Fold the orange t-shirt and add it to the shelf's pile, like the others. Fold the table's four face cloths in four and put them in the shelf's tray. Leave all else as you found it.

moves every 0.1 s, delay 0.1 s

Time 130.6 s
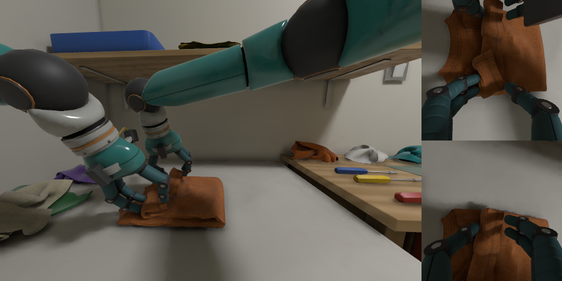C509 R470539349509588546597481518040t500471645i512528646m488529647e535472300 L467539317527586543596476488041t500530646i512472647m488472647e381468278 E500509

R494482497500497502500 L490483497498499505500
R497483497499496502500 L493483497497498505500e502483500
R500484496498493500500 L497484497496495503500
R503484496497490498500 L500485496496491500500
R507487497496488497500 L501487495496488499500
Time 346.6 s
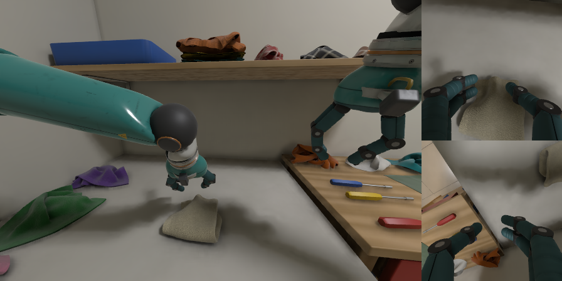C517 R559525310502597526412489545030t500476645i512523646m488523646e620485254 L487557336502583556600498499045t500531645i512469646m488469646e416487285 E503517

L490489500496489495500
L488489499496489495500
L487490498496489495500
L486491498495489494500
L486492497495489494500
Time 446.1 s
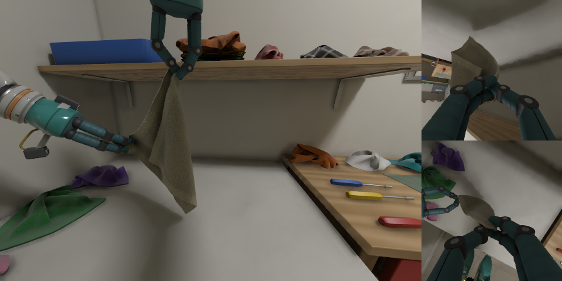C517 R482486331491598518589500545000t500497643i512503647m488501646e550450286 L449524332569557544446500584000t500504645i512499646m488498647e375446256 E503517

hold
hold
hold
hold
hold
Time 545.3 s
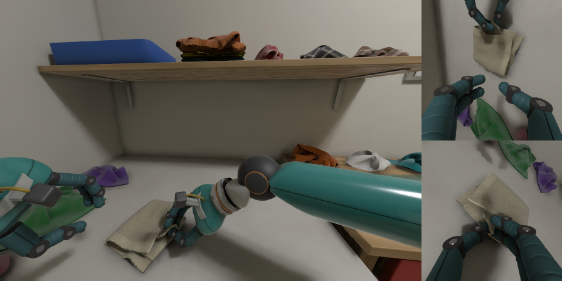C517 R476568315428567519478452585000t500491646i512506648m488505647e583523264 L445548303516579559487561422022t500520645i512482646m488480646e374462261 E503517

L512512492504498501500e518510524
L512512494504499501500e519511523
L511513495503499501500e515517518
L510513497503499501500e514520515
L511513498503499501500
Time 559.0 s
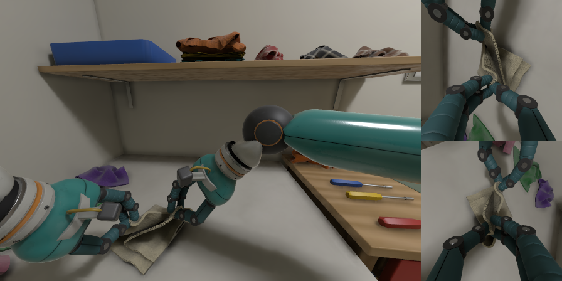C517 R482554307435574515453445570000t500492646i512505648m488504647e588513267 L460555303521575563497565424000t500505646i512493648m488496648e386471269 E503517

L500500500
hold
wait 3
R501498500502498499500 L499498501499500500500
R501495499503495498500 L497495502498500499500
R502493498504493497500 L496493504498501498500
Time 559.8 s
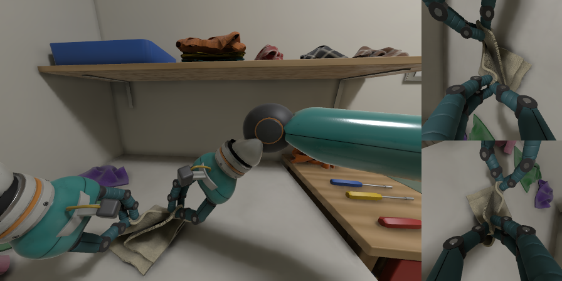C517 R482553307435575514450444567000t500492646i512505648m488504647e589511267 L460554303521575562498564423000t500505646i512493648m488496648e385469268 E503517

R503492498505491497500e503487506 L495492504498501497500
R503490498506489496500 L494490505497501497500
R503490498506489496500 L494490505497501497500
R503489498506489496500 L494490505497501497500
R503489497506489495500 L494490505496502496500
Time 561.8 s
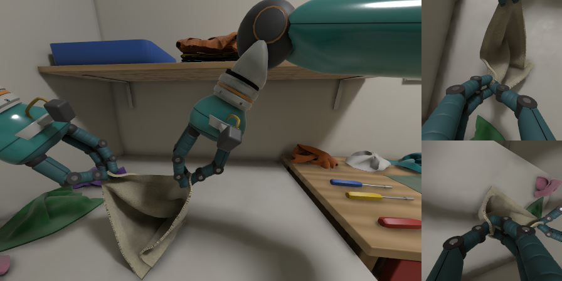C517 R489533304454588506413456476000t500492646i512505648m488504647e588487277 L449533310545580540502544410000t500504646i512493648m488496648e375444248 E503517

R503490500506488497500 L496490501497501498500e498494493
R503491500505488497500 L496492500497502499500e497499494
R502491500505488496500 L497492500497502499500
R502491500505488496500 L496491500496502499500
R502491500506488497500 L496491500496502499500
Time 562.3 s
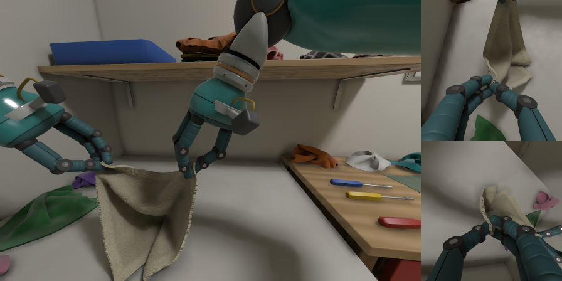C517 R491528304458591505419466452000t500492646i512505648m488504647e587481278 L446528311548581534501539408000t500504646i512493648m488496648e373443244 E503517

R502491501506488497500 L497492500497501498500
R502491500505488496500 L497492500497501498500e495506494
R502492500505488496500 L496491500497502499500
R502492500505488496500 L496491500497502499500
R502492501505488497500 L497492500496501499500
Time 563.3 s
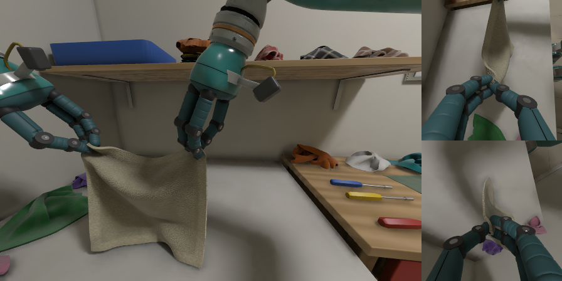C517 R493519304467594508448489415000t500492646i512505648m488504647e585473279 L443519310553582522497527404000t500504646i512493648m488496648e371445241 E503517

R502492501506488497500 L498492499497502498500
R502492501505488496500 L497492499497502499500
R502492501505488496500 L497492499497502499500
R501492501505488496500 L497492500497502499500
R502492501505488496500 L497493499496501499500
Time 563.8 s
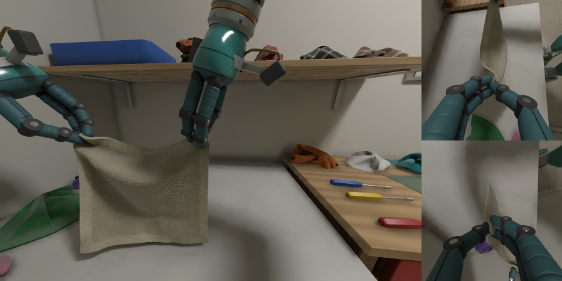C517 R495514305471595511469501405000t500492646i512505648m488504647e584469280 L441515310556582515494522403000t500504646i512493647m488496648e371445240 E503517

R502493501505488497500 L498493498496501499500
R501493502505488497500e500491500 L498493498497502499500
R501494502505489497500 L499494499498502499500
R501495501504492498500 L498495499498501499500
R501496501503494498500 L499496499
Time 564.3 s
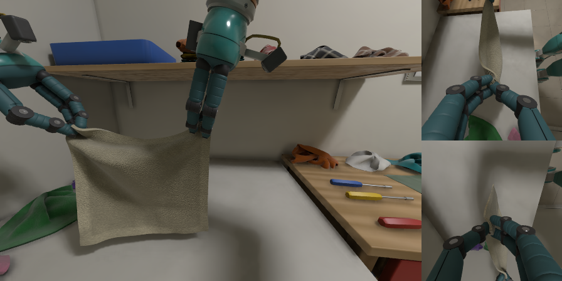C517 R495511306474596514489511401000t500492646i512505648m488504647e583465280 L440511309557581509492517402000t500504646i512493647m488496648e371445241 E503517

L499498500499500500500
R500499500
hold
hold
hold
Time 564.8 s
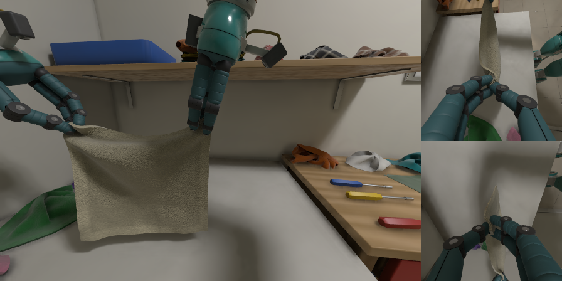C517 R496510306475596514492513401000t500492646i512505648m488504647e583465280 L440510309557581508492516402000t500504646i512493647m488496648e371445241 E503517

hold
hold
hold
hold
hold
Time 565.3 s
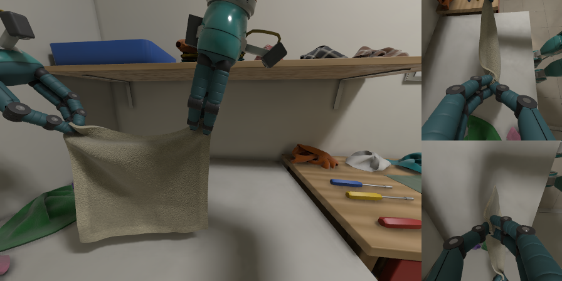C517 R496510306475596514492513401000t500492646i512505648m488504647e583465280 L440511309557581508492516402000t500504646i512493647m488496648e371445241 E503517

hold
hold
R500501498 L500501497
R500502495 L500502495
R500503492 L499503492499500500500
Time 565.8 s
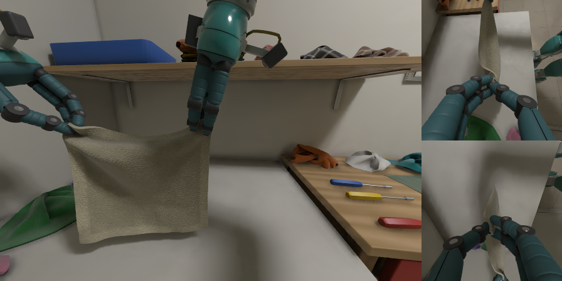C517 R496511305475596514492513401000t500492646i512505648m488504647e583465280 L440511308557582508492516402000t500504646i512493647m488496648e370445240 E503517

R501504490499500500500 L498503489
R501504488 L497504488499500499500
R501504488499500500500 L498504488
R501504489498500500500 L498504489498500500500
R501504489 L498504489
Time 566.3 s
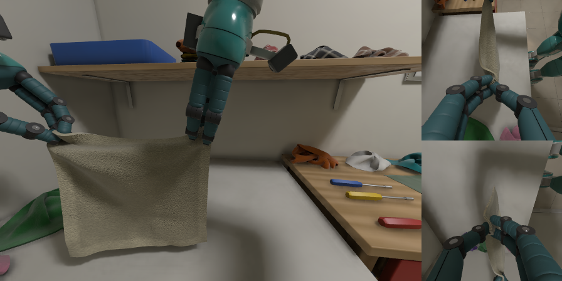C517 R496513299475596512491511401000t500492646i512505648m488504647e585466279 L439513301558581507492514401000t500504646i512493647m488496648e368446236 E503517

R500503491 L498503491
R500502494 L499502494
R500502497 L499501497
hold
R500500500
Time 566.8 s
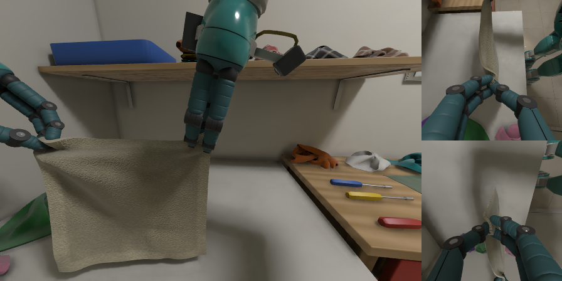C517 R496514296475596512491510401000t500492646i512505648m488504647e585467279 L438514299558581506492513401000t500504646i512493647m488496648e367446233 E503517

hold
hold
hold
hold
hold
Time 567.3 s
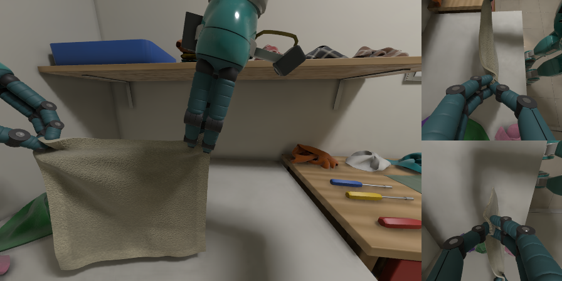C517 R496514296475596512491510401000t500492646i512505648m488504647e585467279 L438514299558581506492513401000t500504646i512493647m488496648e367446233 E503517

hold
hold
hold
R500501503499500500500 L500501504499500500500
R501502507 L501503508
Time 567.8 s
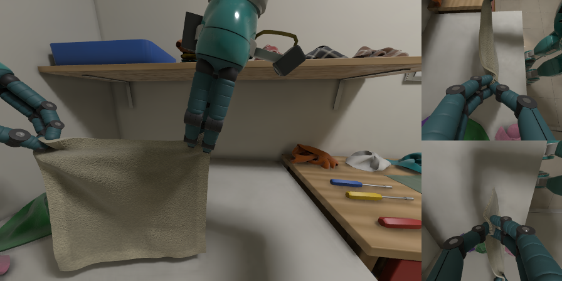C517 R496514296475596511491510401000t500492646i512505648m488504647e585467279 L438514299558581506492512401000t500504646i512493647m488496648e368446234 E503517

R501504512499500500500 L501504512499500500500
R501505515499500500500 L500505514499500500500e507496515
R501506516499500500500 L500506516498500500500e508498517
R502507516498500500500 L501507517e508501518
R502509517 L501509517499500500500e508502518
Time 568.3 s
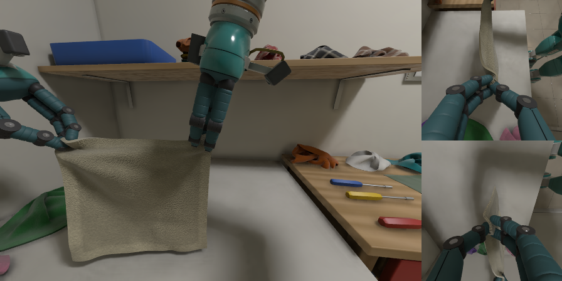C517 R497517304475596508491506401000t500492646i512505648m488504647e584469280 L439517307558582503492509401000t500504646i512493647m488496648e371446243 E503517

R501508517499500500500 L501507517499500500500
R501510516498500500500 L500509516498500500500
R501508516 L500509516498500500500
R501509515499500500500 L501510515
R502510515499500500500 L501510515499500500500
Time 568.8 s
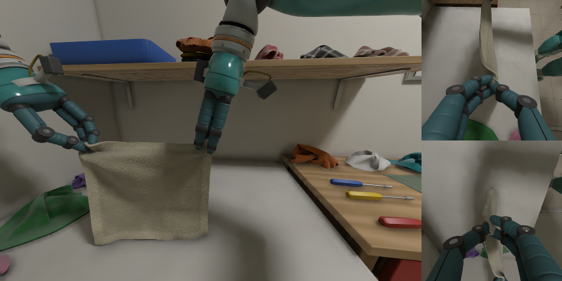C517 R496520317474596506492504400000t500492646i512505648m488504647e580471285 L438520320558582501492507401000t500504646i512493647m488496648e375446256 E503517

R502511515499500500500 L500511515499500500500
R501512514498500500500 L500512515498500501500
R501513514 L501512514
R502513514499500500500 L501513514499500500500
R501513514499500500500 L500514514499500500500e507514513
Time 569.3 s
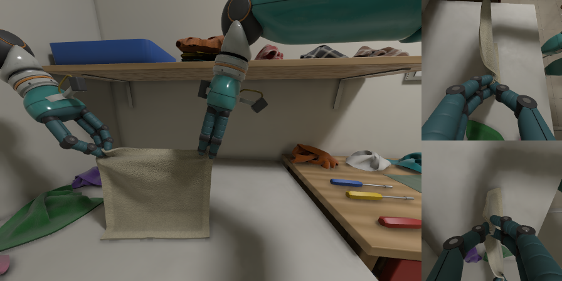C517 R497527325474597503492501400000t500492646i512505648m488504647e577475286 L439527328558582498492504400000t500504646i512493647m488496648e380450265 E503517

R501513513499500500500 L500514513e506518513
R501513513499500500500 L500514512499499500500e505518510
R501514512 L500514512499499500500e507516511
R501514512 L500513512e507515511
R501515512 L501514512e506517510
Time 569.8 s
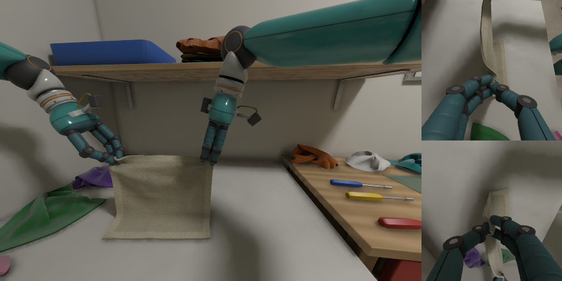C517 R498537328474597501492499400000t500492646i512505648m488504647e573481282 L440537331558582497492502400000t500504646i512493647m488496648e384462267 E503517

R501514512 L501514512
R501513512 L500514512
R501514511 L500514511
R502515511 L501515511e508519508
R501515511 L500515511
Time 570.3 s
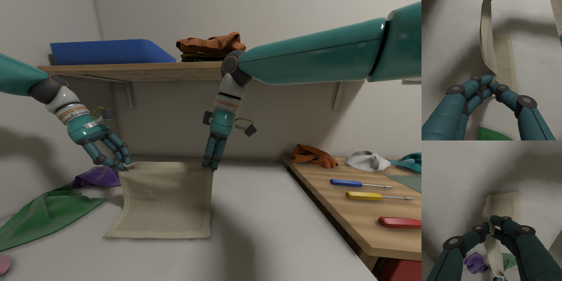C517 R498544334474596501492499400000t500492646i512505648m488504647e568484282 L440544337558582497492502400000t500504646i512493647m488496648e389470272 E503517

R501515511 L500516510
R501516510 L500516510
R502515510 L501515511
R501514510 L500514510e511518507
R501514509 L500514508e510517506
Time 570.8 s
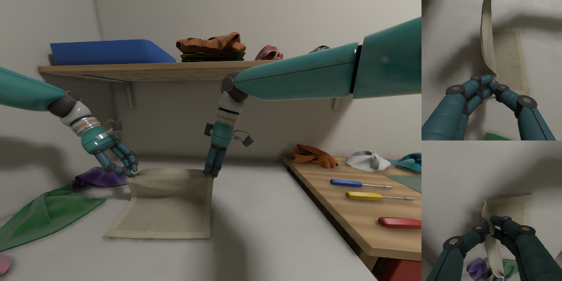C517 R498553340474596501492499400000t500493646i512505648m488504647e562488282 L441553343558582497492502400000t500504646i512493647m488496648e395479276 E503517

R501511506 L499512506e509512505
R501508504 L500507505e507507504
R501504503 L500503502
L500502500
hold
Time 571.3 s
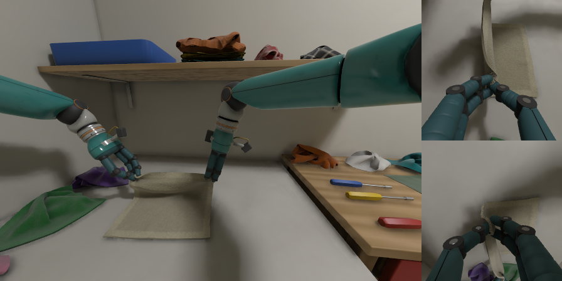C517 R498557342474596501492499400000t500493646i512505648m488504647e559490282 L441557345558582497492502400000t500504646i512493647m488496648e398483277 E503517

hold
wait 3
R500497498 L499497498
R499493496501500499500 L498493495501500500500
R498490495503500499500 L498490493503500500500
R498490493503501500500e515492501 L498490491503501500500
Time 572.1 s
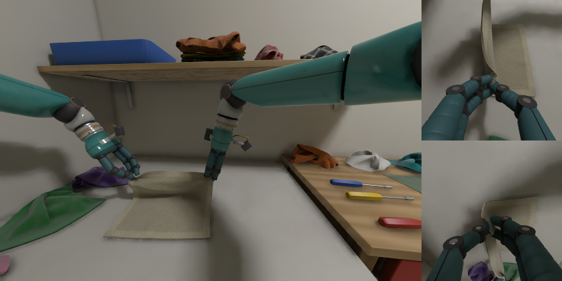C517 R498554341474597503492501400000t500493646i512505648m488504647e562489282 L440554343558582499492504400000t500504646i512493647m488496648e394480275 E503517

R498491491503501500500 L497491490503501500500
R498492491504500499500 L498492489504500500500
R499494490504500499500 L498494488504500500500
R499497489504500500500 L498497487504500500500
R499502488505500500500 L499501487505500500500
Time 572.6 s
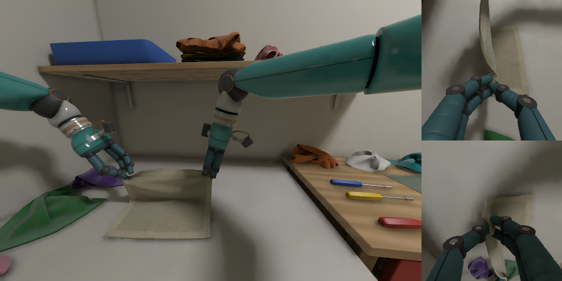C517 R497550335475596511491509401000t500492646i512505648m488504647e570486282 L439551337557582505492511401000t500504646i512493647m488496648e385475268 E503517

R500505487505500500500 L499504486505500500500
R499507485505499500500 L499507486505500499500
R499508485505500499500 L499508486505500499500
R499510486505500499500 L499510486505500500500
R500511487505500500500 L499510487506500500500
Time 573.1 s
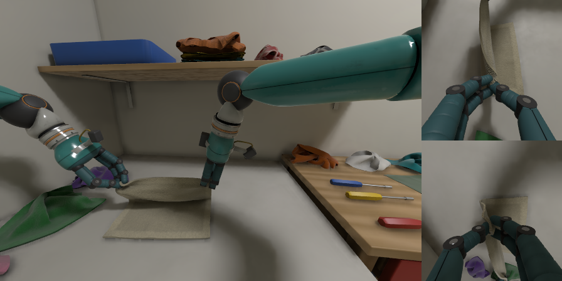C517 R497554328476595520491519402000t500493646i512505648m488504647e577488280 L439554330558580513492521403000t500504646i512493647m488496648e378475261 E503517

R500512489505500500500 L499511489506500500500
R500511491505500499500 L499511491505500500500e494500493
R500511492505500499500 L499512492505500499500e496501495
R500512493505500500500 L499512492505500499500e496504494
R499512494505499500500 L499511493504500500500e496505494
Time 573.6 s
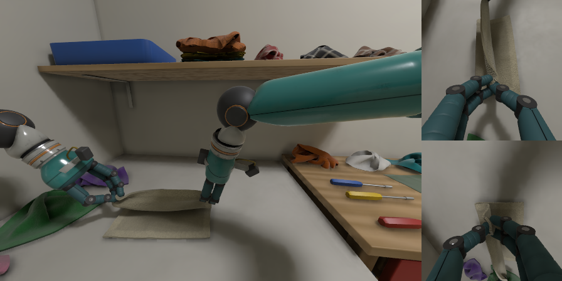C517 R496558327476592530491528405000t500493646i512505648m488504647e579489283 L438558329559578521492532405000t500504646i512493647m488496648e374473260 E503517

R500514493504499499500 L499513493504500500500
R500515494504500499500 L499514493504500500500
R500514496505500500500 L500513495505500500500
R500515496505500500500 L500514496505500500500
R500514497504500499500 L500514496504500500500
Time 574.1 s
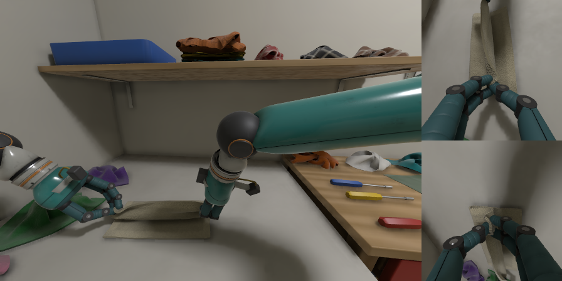C517 R497568320476590537492536407000t500493646i512505648m488504647e580497277 L438568322559576528492539408000t500504646i512493647m488496648e373480254 E503517

R500511499503500500500 L499510497503500500500
R501509499502500500500 L499508499502500500500
L500504500501500500500
R500501500 L500501500
hold
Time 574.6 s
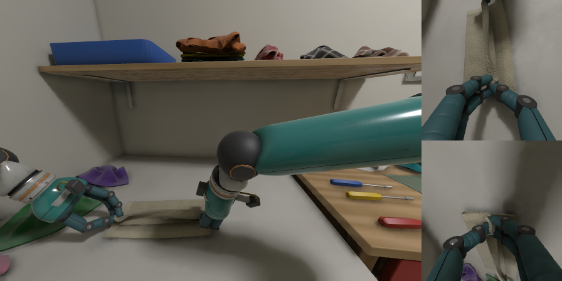C517 R496572320476588540492539409000t500493646i512505648m488504647e580500276 L438571321559575530492542410000t500504646i512493647m488496648e372483253 E503517

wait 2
R500496502 L500497501
R500492504499500500500 L500493501499500500500
R501489506 L500489501498500500500
R501487506498500500500 L500488501498500500500
R501487506497500500500 L500487502498500500500
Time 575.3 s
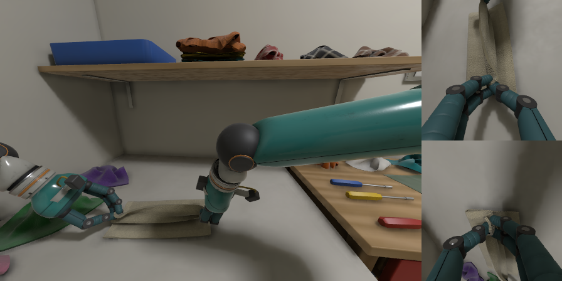C517 R497568322476589539492538408000t500493646i512505648m488504647e580497277 L438568322559576529492541409000t500504646i512493647m488496648e372480253 E503517

R501487505497500500500 L500488502497500500500
R500490504497500500500 L500490501497500500500
R500492503 L499492501497500501500
R500493502498500501500 L499494501497500501500
R501495501497500501500 L500495501498500500500
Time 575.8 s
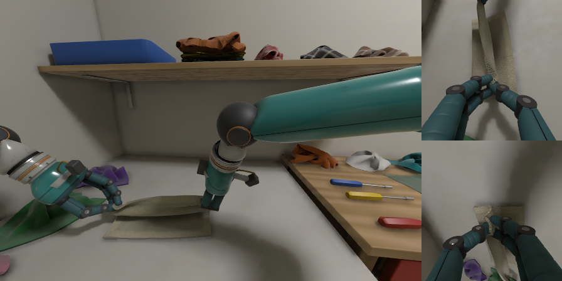C517 R497563324476591535492534406000t500493646i512505648m488504647e580493278 L439563322558577525492536407000t500504646i512493647m488496648e373476254 E503517

hold
R500500499 L499500499
R500502496502500499500 L499503496501500500500
R500505493504500499500 L499505493503500500500
R500508491505500499500 L499507491505500500500
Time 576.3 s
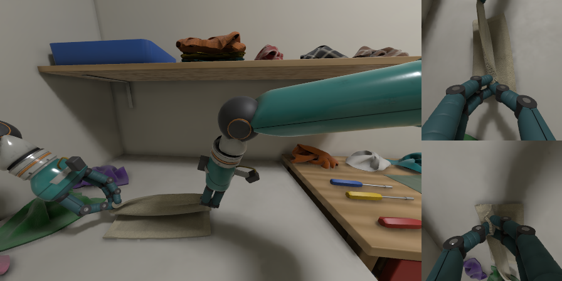C517 R497562323476591534492533406000t500493646i512505648m488504647e580493278 L439563321559577525492536407000t500504646i512493647m488496648e372477253 E503517

R499509491505500500500 L500508490505500500500e496500494
R499509492504500500500e502505498 L499509491505500500500e497501495
R500509493504500500500e501504498 L499508494504500500500
R500508494504500500500 L499508494504500500500
R500510494503500499500 L500509495503500500500
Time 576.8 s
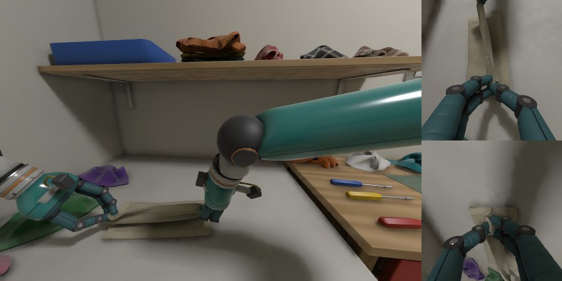C517 R495565323476588542492541409000t500493646i512505648m488504647e581495281 L437565321559575531492544410000t500504646i512493647m488496648e369476254 E503517

R500510496503500499500 L499509496503500500500
R500509497503500500500 L499508497503500500500
R500507498502500500500 L500506498
R500505499502500500500 L500505498502500500500
hold
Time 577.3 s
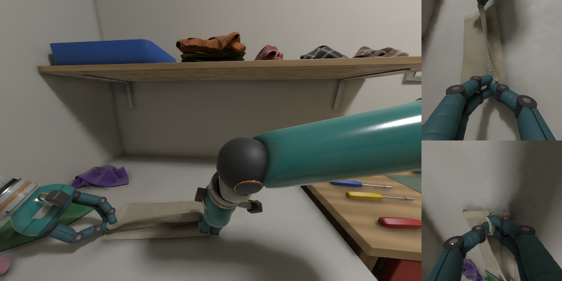C517 R496571317476585546492546411000t500493646i512505648m488504647e581500275 L438571315559573535492548413000t500504646i512493647m488496648e369481248 E503517

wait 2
R501500500
hold
R501499500 L500499501
R501496501 L500496501499500500500
R501492503499500500500 L500493502
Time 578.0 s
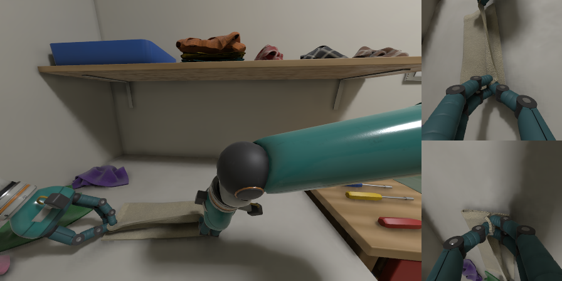C517 R496571317476585547492546412000t500493646i512505648m488504647e581500275 L438571315559573535492549413000t500504646i512493647m488496648e369481248 E503517

R501489504 L500490504499500500500
R501487505499500499500 L500488505
R501486506 L499487505499500500500
R501487507498500500500 L499486506498500500500
R501487507 L500486507
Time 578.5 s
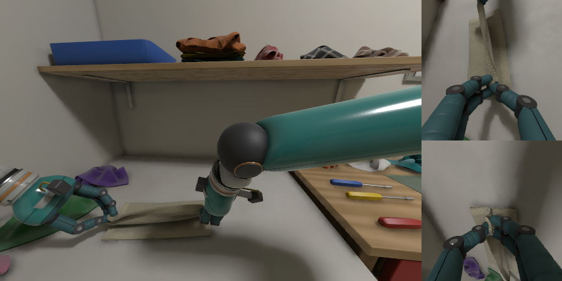C517 R497565319477586545492545411000t500493646i512505648m488504647e582495277 L438565318559573534492547412000t500504646i512493647m488496648e370477249 E503517

R501486507499500500500 L500487507499500500500
R501487507499500500500 L500488507498500499500
R501488507498500500500 L500488508
R501488507 L500488508499500500500
R501488508498500500500 L500488508498500501500e503491506
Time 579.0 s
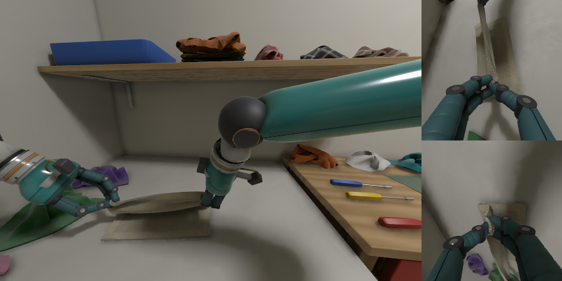C517 R497558323476587542492542409000t500493646i512505648m488504647e582490278 L439558322560574532493544411000t500504646i512493647m488496648e370474250 E503517

R501488509498500500500 L500488509498499500500e504491506
R501488509498500500500 L500488510498500500500
R500485510498500500500 L500486511498500500500
R501489509497500500500 L500489510497500500500
R501488510498500500500 L500489511497500500500
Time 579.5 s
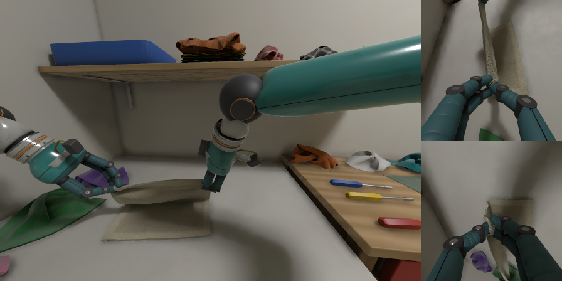C517 R497552328476589539492538408000t500493646i512505648m488504647e581485279 L439552327560575529493541409000t500504646i512493647m488496648e372471253 E503517

R501489510498500500500 L501489512498500501500
R501491510498500500500 L500491512498500501500
R501494511498500500500 L500494512497500500500
R501497511497500500500 L501497512
R501500512 L501500512498500500500
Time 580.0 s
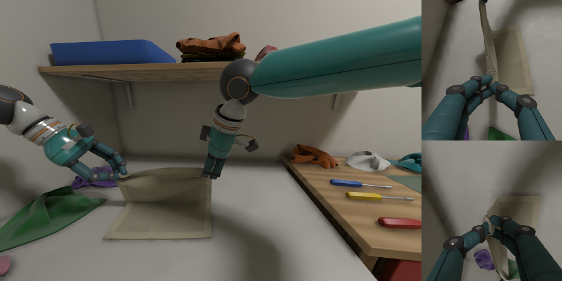C517 R498547334476591535492534406000t500493646i512505648m488504647e578483280 L439547333559577525493536407000t500504646i512493647m488496648e375471258 E503517

R501502512499500500500 L500503512
R501504512499500500500 L500504512499500500500
R501506512498500500500 L500506511498500500500
R501507511 L500507510
R501506509 L500506508
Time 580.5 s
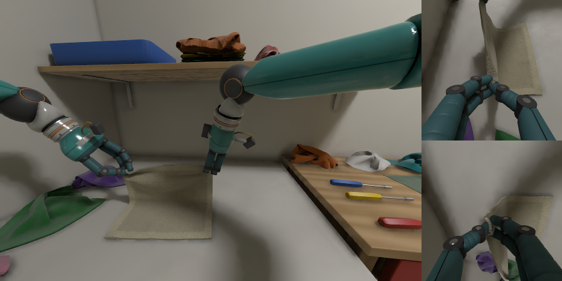C517 R498549340476592531492530405000t500493646i512505648m488504647e574485281 L440549340560577522492533406000t500504646i512493647m488496648e380475263 E503517

R501504506 L500504504
hold
hold
hold
hold
hold
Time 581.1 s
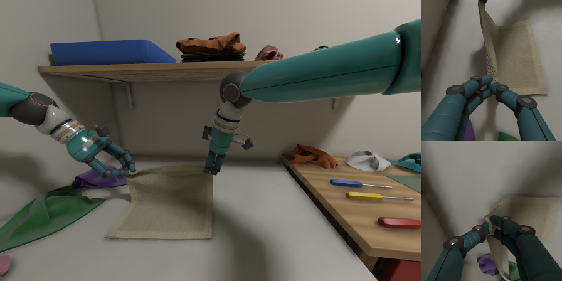C517 R498551342476592531492530405000t500493646i512505648m488504647e573485281 L440551341559577522492533406000t500504646i512493647m488496648e381476264 E503517

R500501498 L500501499
R499502495502501500500 L500502497502500501500
R499504493504501500500 L499503494504499501500
R498504492505500499500 L499504493505499500500
R498505490505500499500 L500505492505500500500
R497506489505500500500 L500506492505500500500
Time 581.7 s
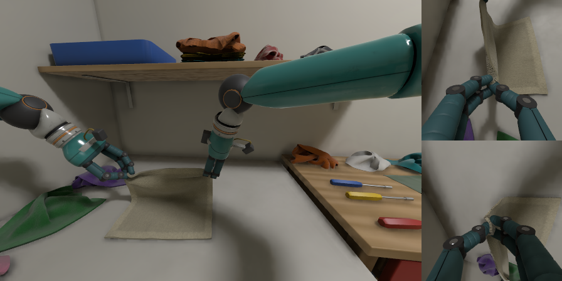C517 R497552339477590537492536407000t500493646i512505648m488504647e576486280 L440552339559576527493538408000t500504646i512493647m488496648e378476260 E503517

R497506489505500500500 L501506491506500500500
R498506490506500499500 L501506491506500500500
R499507490505500499500 L500506490505500500500e494499493
R499507489505500500500 L500506490505500500500e494499493
R499507489505500500500e505504499 L500507491505500499500e494501492
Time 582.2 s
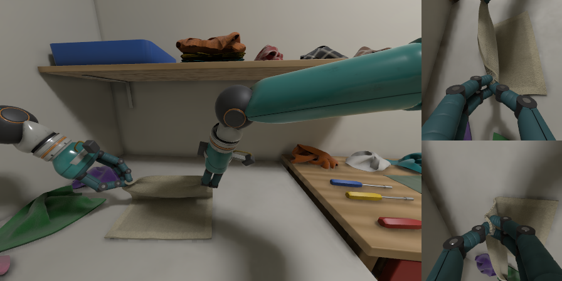C517 R496556333477586546492545411000t500493646i512505648m488504647e579490279 L440556334559573535493548412000t500504646i512493647m488496648e374476256 E503517

R499506490505500500500e503503498 L499507490505500499500e494503491
R499507490505500500500 L499507489505500500500
R499508489505500499500 L499507490505500500500
R499509489505500499500 L500508489505500500500
R499507490505500500500 L500508490505500500500
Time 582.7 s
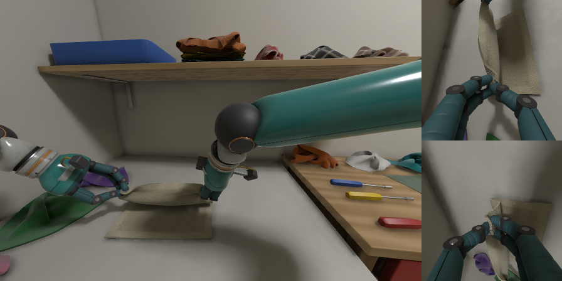C517 R496559328478581554492554416000t500493646i512505648m488504647e580493278 L439559329559569542493556417000t500504646i512493647m488496648e371478251 E503517

R500508490504499500500 L500508490504500499500
R500508491504499499500 L499508490504500499500
R500509491504500499500 L499507491504500500500
R499509491504500500500 L499507492504500500500
R499509492503500500500 L500508492503500500500
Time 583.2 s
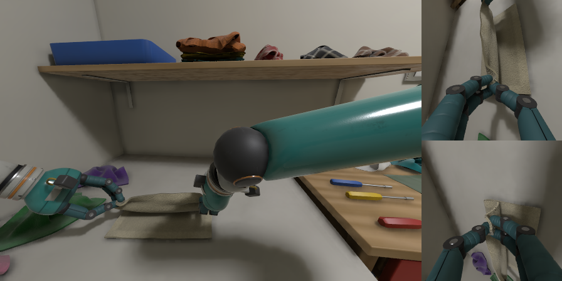C517 R496563323478577560493560421000t500493646i512505648m488504647e581498276 L439563323559565547494563422000t500504646i512493647m488496648e369481247 E503517

R499509492502500500500 L500509492503500500500
R500510493502500500500 L500509493
R500510493503500500500 L500510493502500500500
R500510494 L500509494503500500500
R500509495502500500500 L500508494
